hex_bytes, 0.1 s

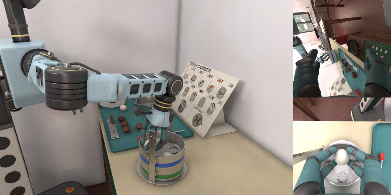R 7 411 582, -28 96 -10, -33 0 94, 20, tips 19 -19 130, 19 17 130, -19 19 131, -19 -19 131. L -373 416 944, 38 42 -82, -1 89 45, 112, tips 19 66 131, 19 -66 131, -19 -66 131, -19 66 131. Base. Camera 523, 0 38 93, 100 1 0

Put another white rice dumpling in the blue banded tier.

7E77FB84C800800800D2F800800800800800800800800800800800800800800800800800800000800800800800800800800800800800800800800800800
